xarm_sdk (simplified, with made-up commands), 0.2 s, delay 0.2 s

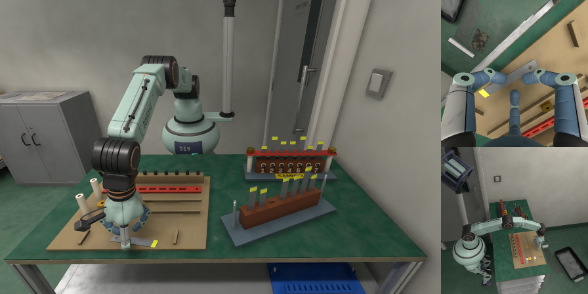R 666 -91 30, -2 -13 -99, -94 -34 7, 29, tips 0 -22 133, 19 11 132, -19 12 132. Base. Camera 1038 148 493, -88 2 -47, 2 100 0
arm.set_servo_cartesian([665.6, -91.4, 30.5, 176.2, -6.9, -69.6])
arm.set_gripper_position(173)
arm.move_thumb(0.0, -22.3, 132.8)
arm.move_index(19.4, 11.2, 132.5)
arm.move_middle(-19.4, 11.7, 132.5)
base.move(0.0, 0.0, 0.0)

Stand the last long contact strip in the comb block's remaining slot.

arm.set_servo_cartesian([664.8, -89.4, 10.2, 176.2, -6.9, -69.6])
arm.move_thumb(0.0, -22.0, 132.9)
arm.move_index(18.7, 11.6, 132.2)
arm.move_middle(-19.5, 11.8, 132.4)
base.move(-0.1, 0.0, 0.0)
